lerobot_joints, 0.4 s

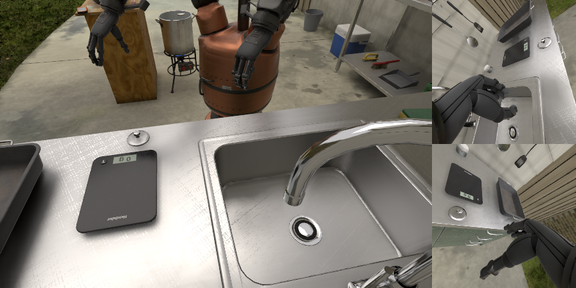R joints -28 35 -20 92 -34 25 36, 592 -85 1102, 0 0 -100, 100 0 0, 81, tips 13 -10 103, 18 89 104, 3 90 105, -11 90 102. L joints 13 11 -2 113 -19 16 -7, 488 300 1095, 0 1 -100, -100 4 0, 31, tips 14 -21 103, 18 -63 105, 3 -67 105, -10 -70 102. Torso joints 165. Camera 975 561 1399, -58 -43 -70, -57 82 -2
{"right_j1.pos": -28.3, "right_j2.pos": 35.3, "right_j3.pos": -19.6, "right_j4.pos": 92.0, "right_j5.pos": -34.4, "right_j6.pos": 25.1, "right_j7.pos": 36.2, "right_grip.pos": 100, "right_thumb_x.pos": 12.5, "right_thumb_y.pos": -10.3, "right_thumb_z.pos": 103.3, "right_index_x.pos": 17.8, "right_index_y.pos": 89.0, "right_index_z.pos": 104.3, "right_middle_x.pos": 3.3, "right_middle_y.pos": 89.6, "right_middle_z.pos": 105.3, "right_ring_x.pos": -10.5, "right_ring_y.pos": 89.9, "right_ring_z.pos": 102.2, "left_j1.pos": 12.7, "left_j2.pos": 11.2, "left_j3.pos": -1.8, "left_j4.pos": 113.0, "left_j5.pos": -19.1, "left_j6.pos": 16.2, "left_j7.pos": -7.1, "left_grip.pos": 39, "left_thumb_x.pos": 13.5, "left_thumb_y.pos": -21.1, "left_thumb_z.pos": 103.4, "left_index_x.pos": 17.6, "left_index_y.pos": -62.6, "left_index_z.pos": 105.1, "left_middle_x.pos": 3.5, "left_middle_y.pos": -67.5, "left_middle_z.pos": 105.2, "left_ring_x.pos": -10.5, "left_ring_y.pos": -69.7, "left_ring_z.pos": 102.2, "t1.pos": 165.4}

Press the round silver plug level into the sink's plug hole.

{"right_j1.pos": -23.7, "right_j2.pos": 34.5, "right_j3.pos": -17.6, "right_j4.pos": 91.0, "right_j5.pos": -33.1, "right_j6.pos": 24.9, "right_j7.pos": 31.7, "right_grip.pos": 100, "right_thumb_x.pos": 12.5, "right_thumb_y.pos": -10.3, "right_thumb_z.pos": 103.3, "right_index_x.pos": 17.8, "right_index_y.pos": 89.0, "right_index_z.pos": 104.3, "right_middle_x.pos": 3.3, "right_middle_y.pos": 89.6, "right_middle_z.pos": 105.3, "right_ring_x.pos": -10.6, "right_ring_y.pos": 89.9, "right_ring_z.pos": 102.2, "left_j1.pos": -2.9, "left_j2.pos": 23.1, "left_j3.pos": -9.1, "left_j4.pos": 105.5, "left_j5.pos": -27.7, "left_j6.pos": 14.3, "left_j7.pos": 8.2, "left_grip.pos": 57, "left_thumb_x.pos": 12.9, "left_thumb_y.pos": -10.1, "left_thumb_z.pos": 104.3, "left_index_x.pos": 17.6, "left_index_y.pos": -68.9, "left_index_z.pos": 105.4, "left_middle_x.pos": 3.4, "left_middle_y.pos": -68.4, "left_middle_z.pos": 105.4, "left_ring_x.pos": -10.5, "left_ring_y.pos": -68.8, "left_ring_z.pos": 102.2, "t1.pos": 165.4}
